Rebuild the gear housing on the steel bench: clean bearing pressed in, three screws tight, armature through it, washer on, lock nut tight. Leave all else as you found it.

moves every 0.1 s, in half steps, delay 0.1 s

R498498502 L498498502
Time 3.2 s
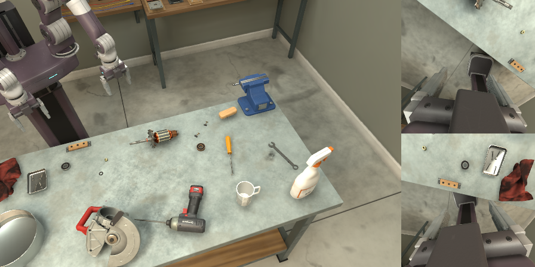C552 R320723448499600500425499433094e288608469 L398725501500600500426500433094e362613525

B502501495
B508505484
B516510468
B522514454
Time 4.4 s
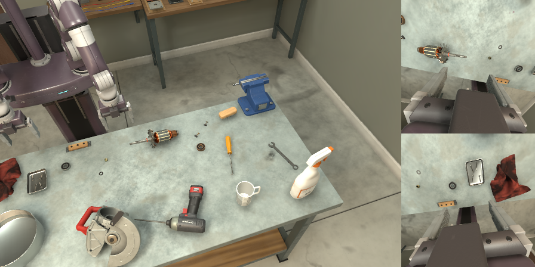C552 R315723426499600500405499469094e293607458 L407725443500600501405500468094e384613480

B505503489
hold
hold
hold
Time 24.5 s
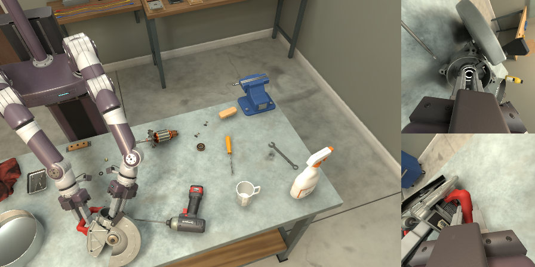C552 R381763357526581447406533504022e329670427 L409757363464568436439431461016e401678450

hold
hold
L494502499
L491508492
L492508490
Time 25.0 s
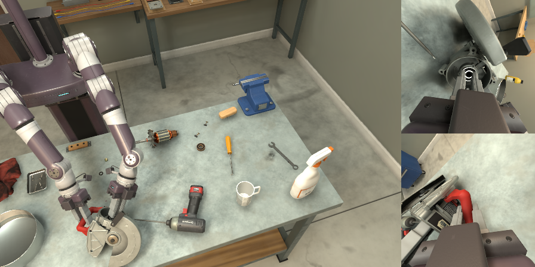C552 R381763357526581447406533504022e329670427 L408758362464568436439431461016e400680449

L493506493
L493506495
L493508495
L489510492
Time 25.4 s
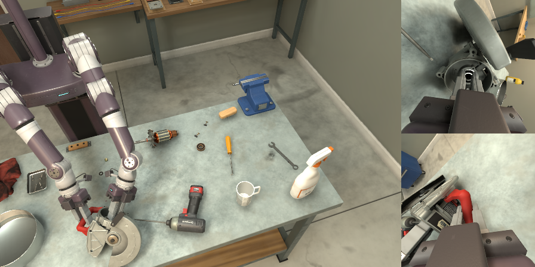C552 R381763357526581447406533504022e329671427 L407759361464568436439431461016e400681449

L490512490
L490514490
L490516490
L490516490
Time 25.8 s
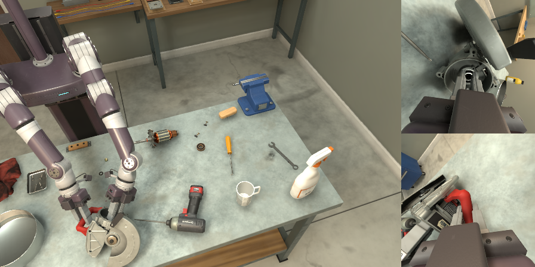C552 R380763357526581447406534505022e329671427 L407760360464568436439431462015e400683448

L490516490
L490518490
L488518490
hold
hold
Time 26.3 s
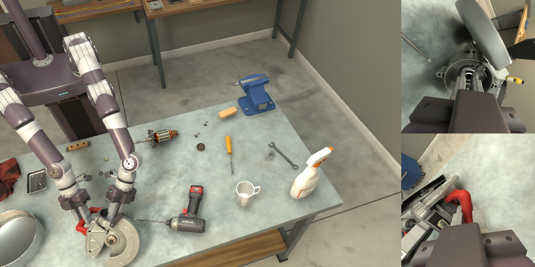C552 R380763357526581447406534505022e329672427 L407760360464568436438431462016e400683448

R498500498500500500500
hold
L490518490
hold
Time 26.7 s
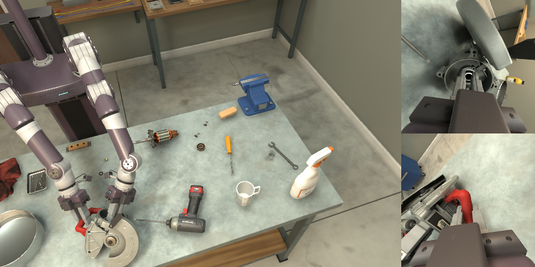C552 R380763357526580446406534506022e329672427 L407760359464568436438431462015e400684447

hold
R498500498500500500500
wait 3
R498500498
hold
L491518494
hold
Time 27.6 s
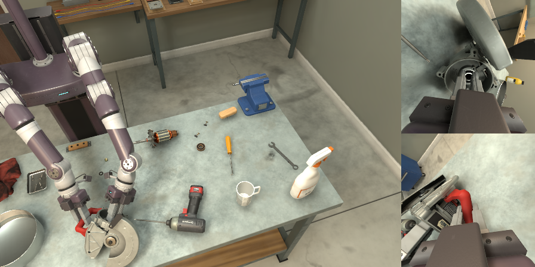C552 R380763356525580446406534506022e329672427 L407760359464568436439431462015e400684447

R498500498500500500534 L491516496
L495508503
L500502510
L500496510
R498500502
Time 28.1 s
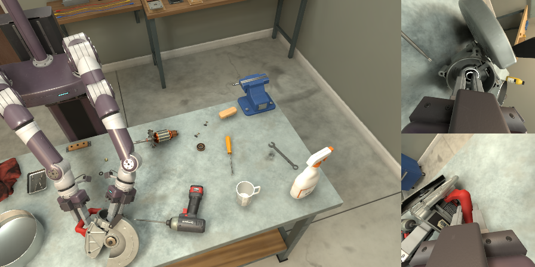C552 R380763356526581447406534506022e329671427 L407760360464568436439431461016e400683448

R498492510500498500500
R496482520500496500500
R489470525 L501492506
R479464525 L501486514
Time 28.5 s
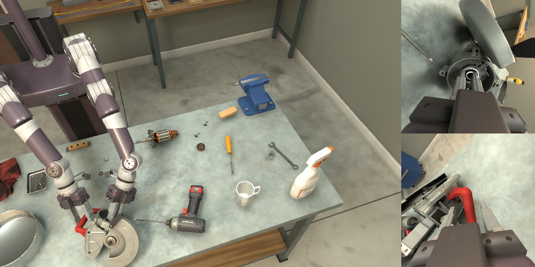C552 R380760359527581447406534504056e329665428 L407760361464568436439431461016e400681449

R464452522 L499478526503504496500
R448442519 L493476539507508495500
R433438512 L478478557512516488500
R424438505500500500500 L459480572519526483510
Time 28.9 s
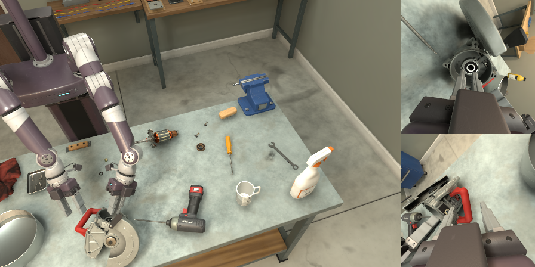C552 R373749362527581447406534504056e326654429 L407756367464571439435434462016e400675451

R426446503 L438484584527538476500
R435456500 L426490594532546471500
R451468499 L423492600530552469500
R467480500 L425492602528554468500
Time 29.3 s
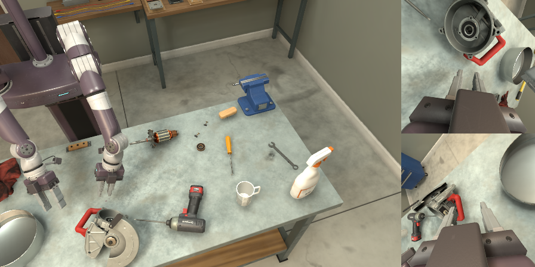C552 R359738362527581447406534504056e317640430 L394753386465587465415455473026e393659453

R484490501 L426494607526556470500
R493498503 L430494607521558471500
L430498605517560475500
L429502603512560476500
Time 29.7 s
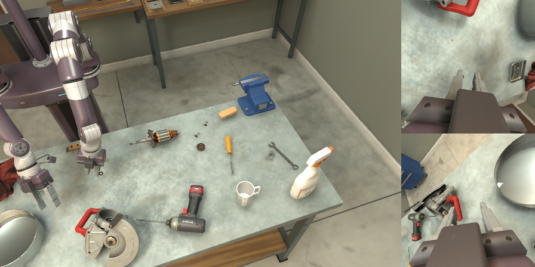C552 R356737362527581448406534504056e314637430 L379752408477597492403478507026e381645457

L429506599508560479500
L428512597505560483500
L424518592502560486500
L421522589500562488500
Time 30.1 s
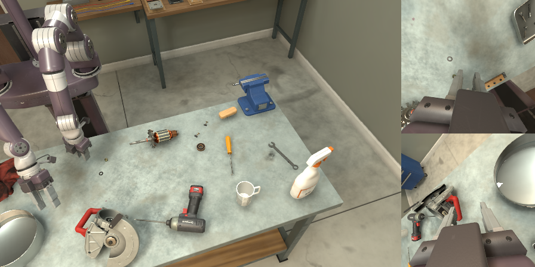C552 R356737362527581448406534504056e314637430 L363754430491600503413491549026e368637463

L418524583497564491500
L414528580497564495500
L422532571496558497500
L431534559496550499500
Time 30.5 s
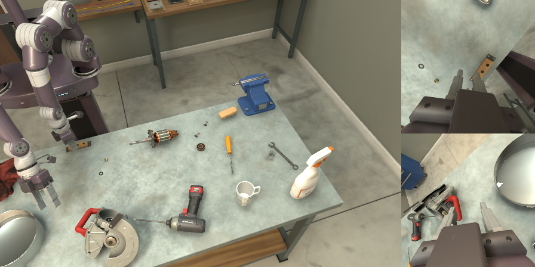C552 R356737362527581447406534504056e314637430 L346760447500600503445498583026e354637469

L447534543496538501500
L464532530498528502500
R500498502 L479524516
L490518508500506502500
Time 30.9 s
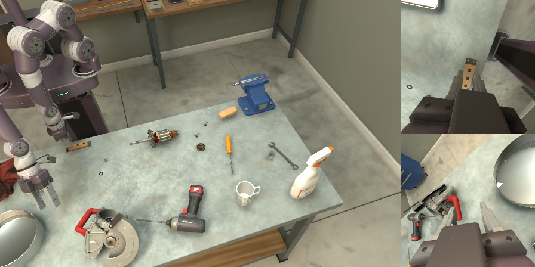C552 R356737362527581447406534504056e314637430 L336767455501600500468500595026e344642471

L495508503
L498502502
hold
hold
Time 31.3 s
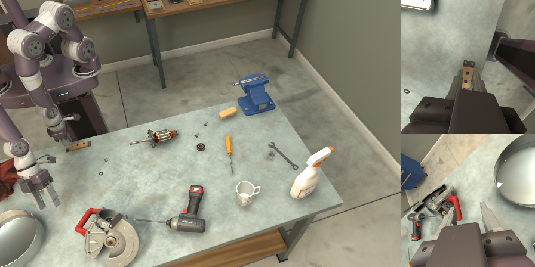C552 R356737362527581447406534504056e314637430 L336769456500600500469500595026e343644470

hold
hold
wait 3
R502500500 L502500502
hold
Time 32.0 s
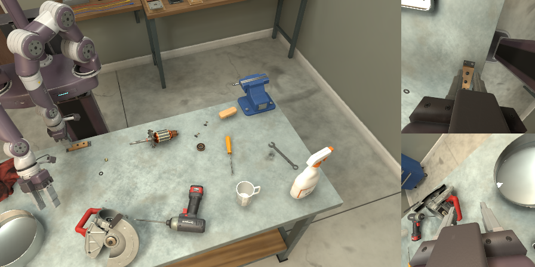C552 R356737362527581447406534504056e314637430 L336769456500600500469500595026e343644470

hold
hold
L504514503498500498491
L508528503
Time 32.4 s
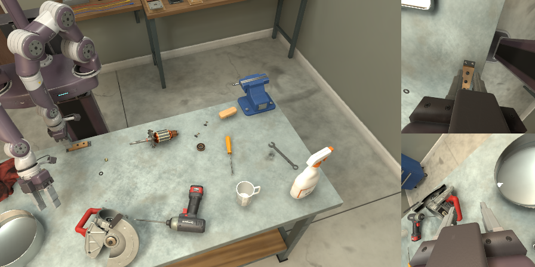C552 R356737361527581447406534504056e314638430 L336770456500600500469500595026e343644470

L506520503
hold
hold
hold
L500500502
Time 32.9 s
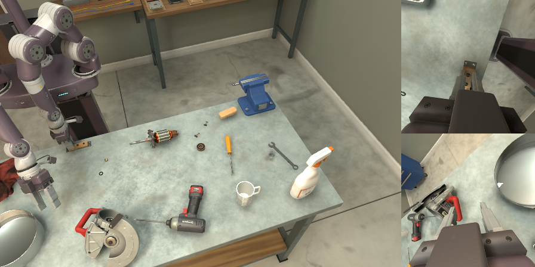C552 R356737361527581447406534504056e315638430 L337773456501600500469500595017e342648469

hold
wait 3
L500500502
L500502502
L500502502
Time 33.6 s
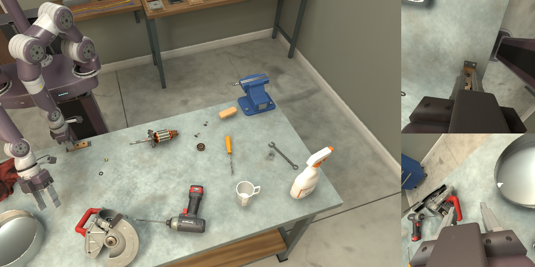C552 R356737361527581447406534504056e314638430 L337774456501600500469501595017e342648469

L500502502
L500504502
hold
L500502502
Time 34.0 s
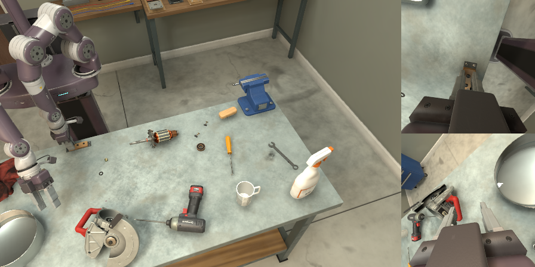C552 R356737361527581447406534504056e314638430 L337775456501600500469501595017e342649469

L500502502
L500498502
hold
hold
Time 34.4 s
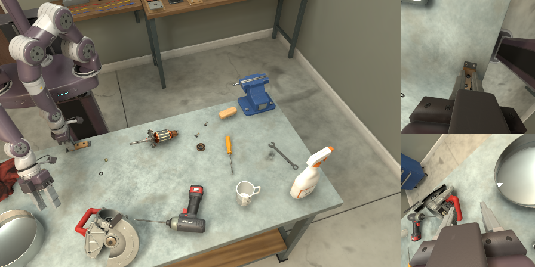C552 R356737361527581447406534504056e315638430 L337775456500600500469500595017e342649468

hold
hold
hold
L500500502500500500490
hold
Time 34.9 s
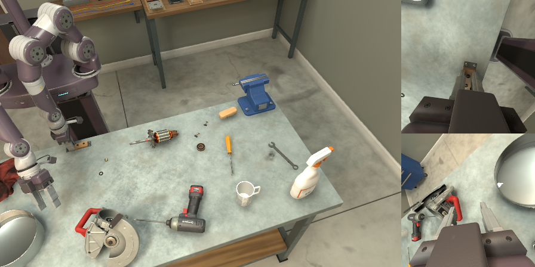C552 R356737361527581447406534504056e314638430 L337775456501600500469501595017e342649469

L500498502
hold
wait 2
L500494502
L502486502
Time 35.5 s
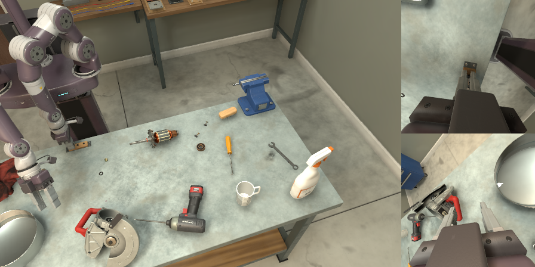C552 R356737361527581447406534504056e314638430 L337775456501600500469500595008e342649469

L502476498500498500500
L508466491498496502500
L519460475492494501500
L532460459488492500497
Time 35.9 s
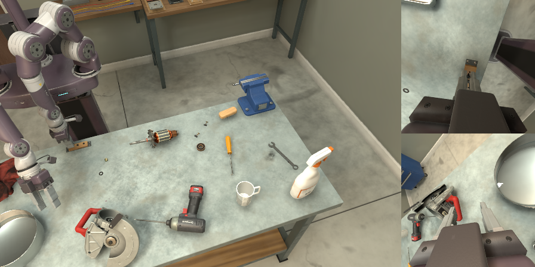C552 R356737361527581447406534504056e314638430 L338769454500600498467502594009e346642471

L548464437482488501504
L561470420475484502500
L571474409473482503500
L574474404471482503500
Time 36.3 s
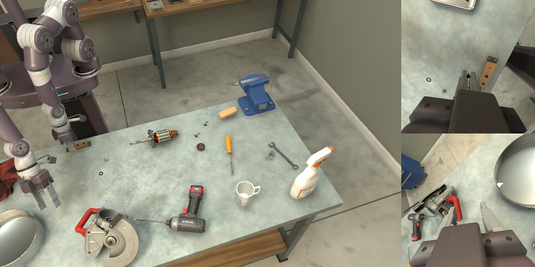C552 R356737361527581447406534504056e314638430 L349762439498599483458514590008e357640472

L577472402469482503500
L576468404469484503500
L578468406471488505500
L580470407473490505500
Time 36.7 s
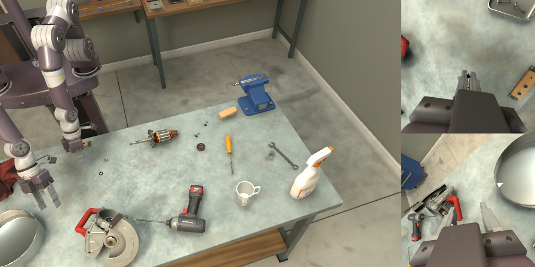C552 R356737361527581447406534504056e314638430 L366756418498593462447531579008e367640469

L580470405473492505500
L578470406472496507500
L579472409474498510500
L579474411476502510500
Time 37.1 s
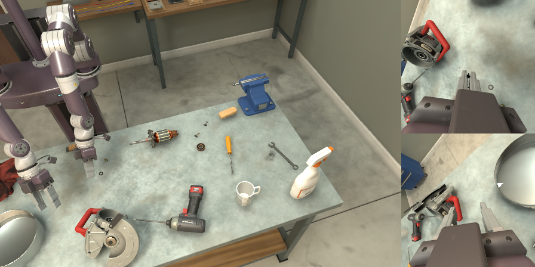C552 R357737361527581447406534504056e314638430 L381751400495585447442541570008e376640462

L579478411477506512500
L578486415481512513500
L580494419485516516500
L576502426487518516500
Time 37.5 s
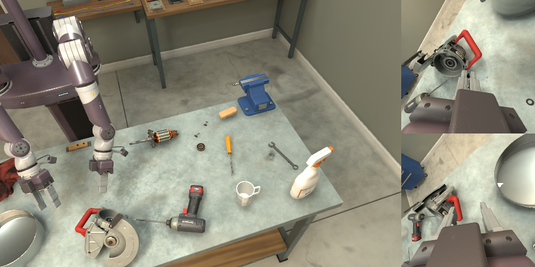C552 R357737361527581447406534504056e314638430 L400747378483574435442545567008e395649451

L565512434491518515500
L546520445496516511500
L528522458499512508500
L509522471499506504500
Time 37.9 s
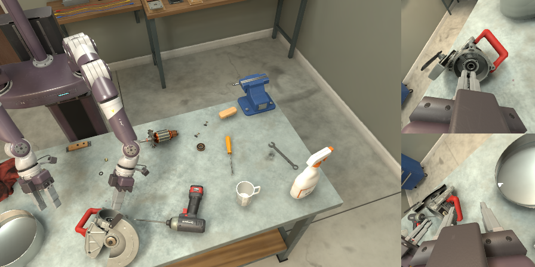C552 R357737361527581447406534504056e314637430 L412750365468569435446543572008e404662447

L497516481
L492510490
L494504497498500500500
L496500499
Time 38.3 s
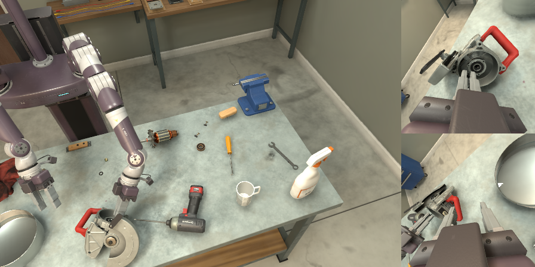C552 R357737361527581447406534504056e314637430 L413754360465568436447542574008e405672445

hold
hold
hold
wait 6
L495496503
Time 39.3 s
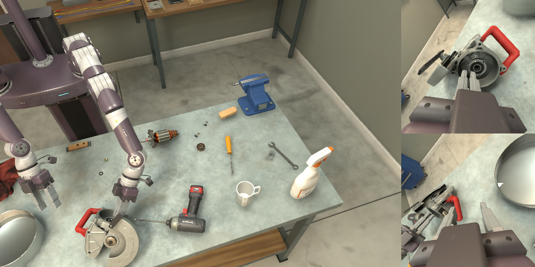C552 R357737361527581447406534504056e314637430 L413754360465568435447542573008e405672445

hold
hold
L498496502
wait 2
L496498499
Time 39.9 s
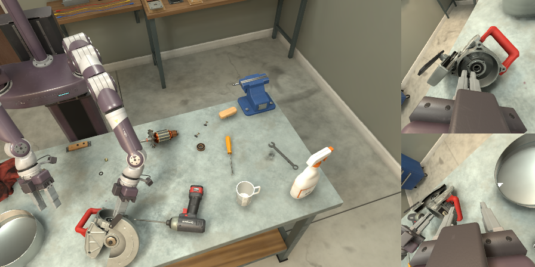C552 R357737361527581447406534504056e314637430 L413754360464568436447542573008e405672445

L492500497
L491500494
L491500494500502500500
L491500494
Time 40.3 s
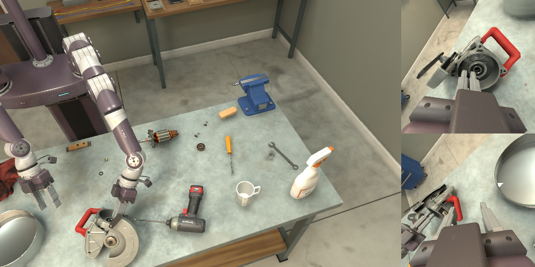C552 R357737361527581447406534504056e314637430 L412754359464568436447542574008e404673444

L491500494
L491500494500500500500
L492500497
L492500497
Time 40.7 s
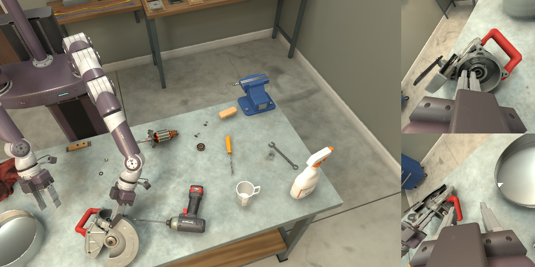C552 R357737361527581447406534504056e314637430 L411755357464568436448542574008e404675444

L493500495500500500500
L492500497
hold
L496498501500500500500
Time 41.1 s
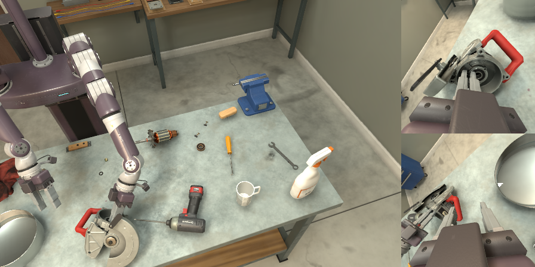C552 R357737361527581447406534504056e314637430 L409756356463568437448541575008e403677443

L498498500
hold
L498498500
L496500499
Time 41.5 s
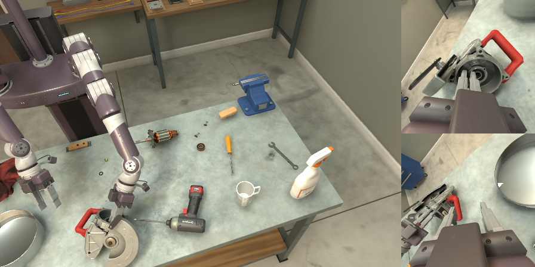C552 R357737361527581447406534504056e314637430 L410756356463568436447541574008e403677443

hold
L496500501
L497496504
hold
hold
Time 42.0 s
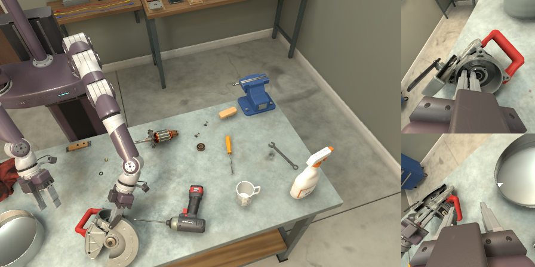C552 R357737361527581447406534504056e314637430 L409756355464568436447541574008e403678443

hold
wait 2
L497496504500500500510
L497496504500500500509
hold
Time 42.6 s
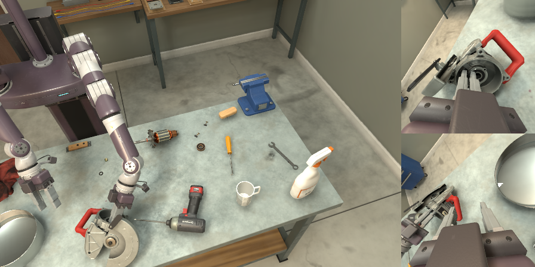C552 R357737361527581447406534504056e314637430 L409756355464568436447541574013e403678443

hold
hold
L499496506
L500490510
L500480520
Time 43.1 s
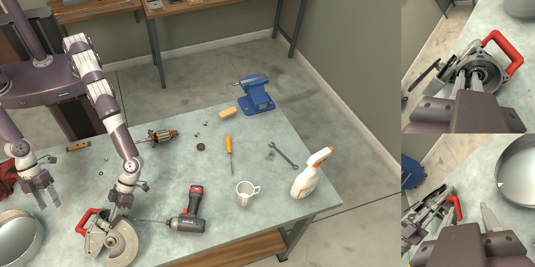C552 R357737361527581447406534504056e314637430 L410756356463568436447541574017e403676443

L500472533500498498500
L487470550503494496500
L468470563507490495509
L448476576510488492500
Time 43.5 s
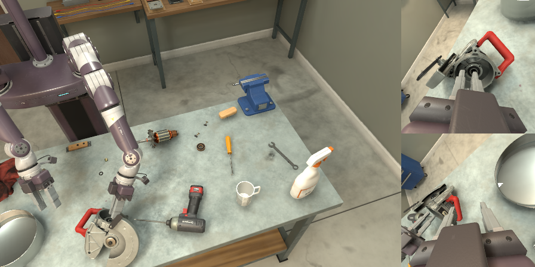C552 R357737361527581448406534504056e314637430 L408750364467569436445542573017e401660446

L430486585512486490500
L421496591516486489500
L420504595518490489500
L419512597520494489500
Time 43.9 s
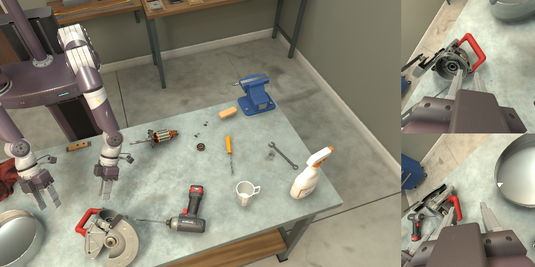C552 R357737361527581448406534504056e314637430 L396748380478576439441540570026e393646451

L421516598522496490500
L421520600524500490500
L423522602526502490500
L425522602526506490500
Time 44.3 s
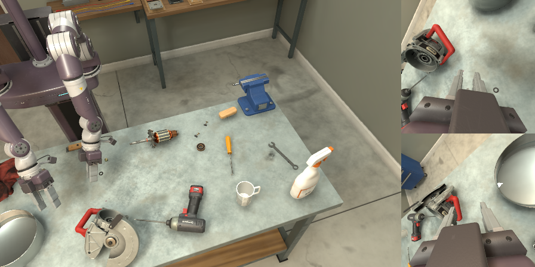C552 R357737361527581448406534504056e314638430 L380751401487586450442534574026e379638458

L424524604526508490500
L426524605526512490500
L428524607528514491500
L430524609528516491500
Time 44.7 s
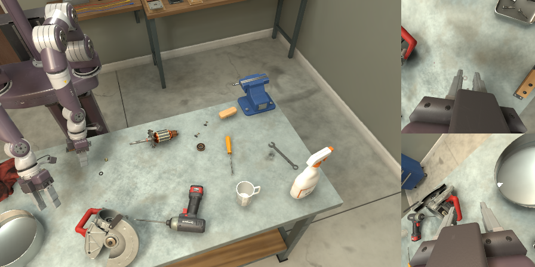C552 R356737361527581448406534504056e314638430 L364756423492594468448524582026e367636465

L432524608528520491500
L438524605528520491500
L447526594526518492500
L458528576519516495500
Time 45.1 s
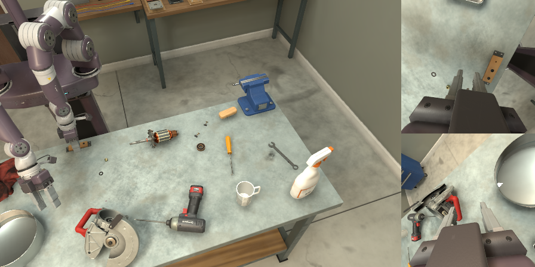C552 R356737362527581447406534504056e314638430 L350761446497599489461509592026e355636469

L470530556515512497500
L482526533509506497500
L493520515504504501500
L499510506
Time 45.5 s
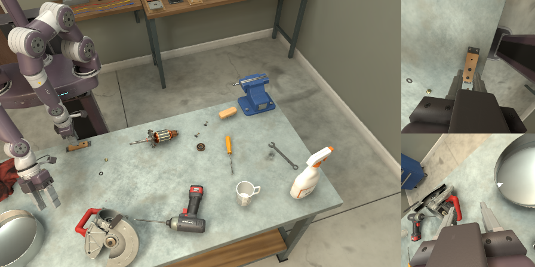C552 R356737361527581447406534504056e315638430 L343768458500600500469500595026e346641467

L499504504500500500500
hold
hold
hold
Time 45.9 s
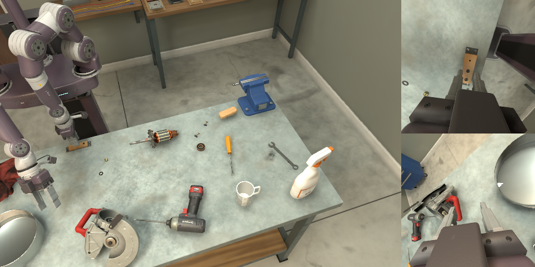C552 R356737361527581447406534504056e314638430 L344769458500600500470500595026e346642467

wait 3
L500498502
hold
L502500500
hold
hold
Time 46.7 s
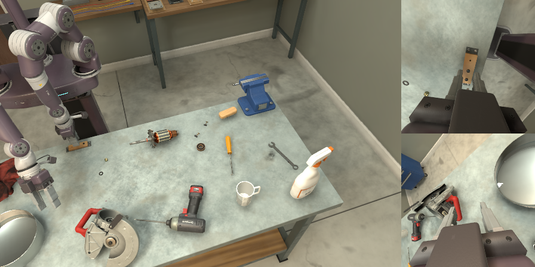C552 R356737361527581447406534504056e314638430 L344769458500600500470500595026e347642466

L498504502500500500491
L498508502
L500514502
L500518502
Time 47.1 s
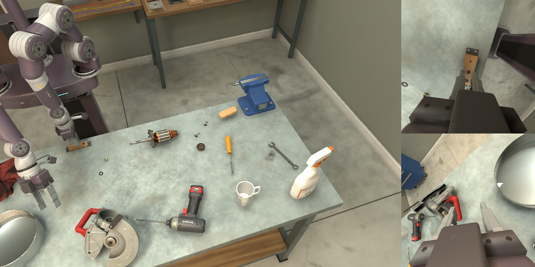C552 R356737361527581447406534504056e314638430 L344771458500600500470500595017e346644466

L500516502
L500514502
L500508502
L500504502
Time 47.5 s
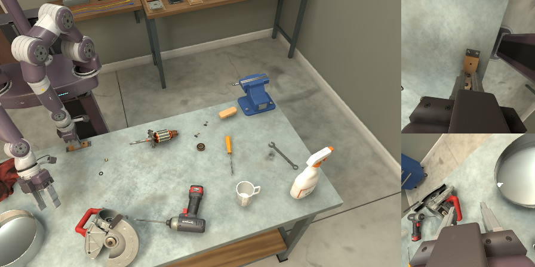C552 R356737361527581447406534504056e314638430 L344774458500600501470499595017e346647466

hold
hold
L500498502500500500490
hold
